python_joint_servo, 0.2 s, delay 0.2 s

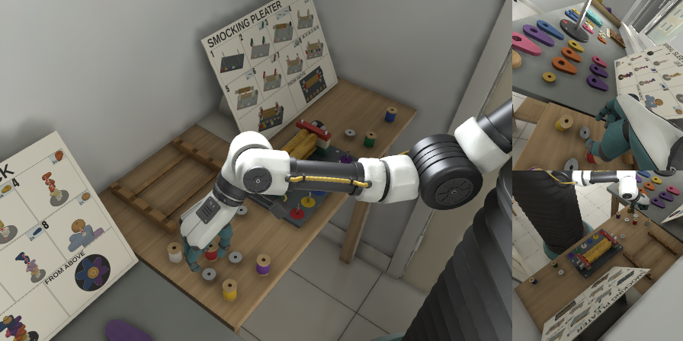R joints 32 -5 66 18 -67 -38, 594 -123 64, 0 0 -100, 80 60 0, 24, tips 15 20 124, 15 74 126, 6 44 74, -10 40 66, -22 39 60. Torso joints 408. Base. Camera 538 357 789, -4 -70 -71, -100 2 3
arm.servo_j([0.552, -0.088, 1.158, 0.307, -1.173, -0.662])
arm.gripper.move(0.024)
arm.move_thumb(0.015, 0.020, 0.124)
arm.move_index(0.015, 0.074, 0.126)
arm.move_middle(0.006, 0.044, 0.074)
arm.move_ring(-0.010, 0.040, 0.066)
arm.move_little(-0.022, 0.039, 0.060)
torso.move(0.408)
base.move(0.000, 0.000, 0.000)

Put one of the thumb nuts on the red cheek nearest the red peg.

arm.servo_j([0.571, -0.078, 1.000, 0.341, -1.043, -0.715])
arm.move_index(0.015, 0.074, 0.125)
arm.move_little(-0.021, 0.039, 0.059)
